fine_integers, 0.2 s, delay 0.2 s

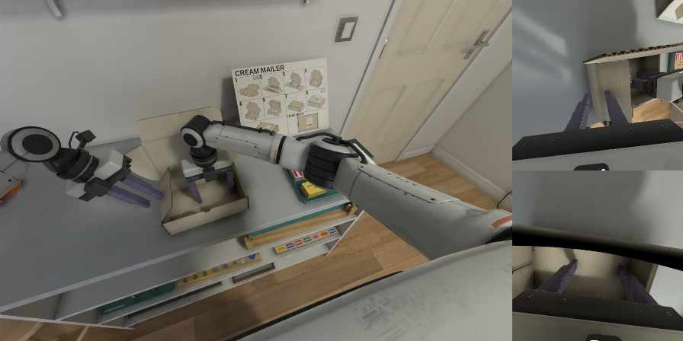R 536 -6 15, 1 0 -100, 5 -100 0, 97. L 518 167 90, 3 -43 -90, 5 -90 43, 35. Base. Head -18 48. Camera 142 -24 543, 64 -21 -74, -31 -95 0
53553,-619,1481,31405,799,111,9740,51784,16661,9044,27005,778,183,3536,0,0,0,-3128,8394

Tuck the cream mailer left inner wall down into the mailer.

53518,-683,192,31402,796,65,9770,52009,14546,6440,27808,759,174,4128,7,-5,0,-3126,8394
